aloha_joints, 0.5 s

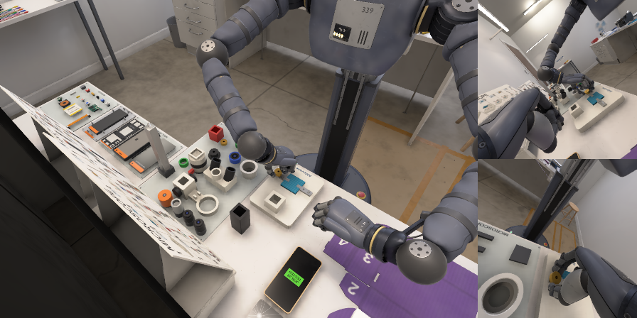R joints 70 18 -96 76 111 -81 -106, 438 -34 40, 0 1 -100, -93 36 0, 23, tips 16 29 123, 23 67 125, 6 67 125, -10 41 65, -21 39 59. L joints 60 36 -62 55 132 -85 -95, 571 167 146, -11 -49 -87, 18 85 -50, 0, tips 21 -44 80, 18 -47 124, 6 -44 74, -10 -40 66, -22 -39 60. Torso joints 742. Base. Camera 942 232 754, -50 -42 -75, -59 80 -5
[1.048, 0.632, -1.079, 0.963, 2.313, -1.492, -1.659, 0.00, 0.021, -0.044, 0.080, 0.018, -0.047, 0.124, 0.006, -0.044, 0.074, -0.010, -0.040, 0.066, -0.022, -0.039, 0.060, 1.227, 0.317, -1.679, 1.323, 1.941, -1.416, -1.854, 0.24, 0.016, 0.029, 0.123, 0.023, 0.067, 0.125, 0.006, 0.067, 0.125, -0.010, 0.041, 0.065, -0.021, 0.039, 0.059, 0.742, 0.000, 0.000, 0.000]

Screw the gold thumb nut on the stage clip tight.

[1.047, 0.633, -1.079, 0.963, 2.313, -1.492, -1.660, 0.00, 0.022, -0.045, 0.081, 0.017, -0.048, 0.125, 0.006, -0.043, 0.074, -0.010, -0.040, 0.066, -0.022, -0.039, 0.060, 1.235, 0.266, -1.690, 1.280, 1.921, -1.500, -1.962, 0.01, 0.019, 0.066, 0.106, 0.021, 0.045, 0.117, 0.005, 0.046, 0.116, -0.010, 0.040, 0.060, -0.021, 0.040, 0.055, 0.742, 0.000, 0.000, 0.000]
